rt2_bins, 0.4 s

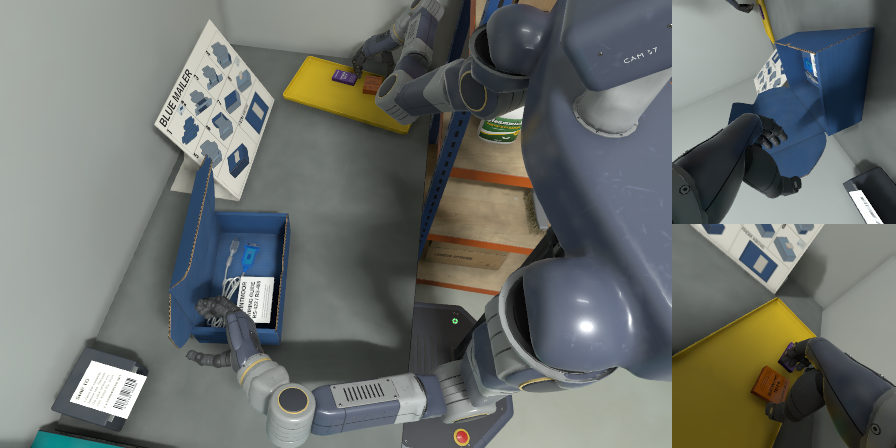R 270 -675 855, 0 1 -100, 99 -11 0, 67, tips 15 7 124, 21 88 126, 4 88 125, -12 89 122, -26 86 110. L 548 152 973, 94 -9 -32, 10 100 1, 59, tips 15 -10 125, 21 -84 125, 4 -84 125, -13 -85 122, -27 -87 109. Base. Camera 302 390 1760, 3 -52 -85, -100 -8 1

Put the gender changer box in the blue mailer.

0 128 128 120 128 128 128 113 128 138 128 128 123 128 128 126 128 128 128 128 128 128 128 128 128 128 128 128 128 97 128 128 128 128 128 128 128 128 128 128 128 128 128 128 128 128 128 128
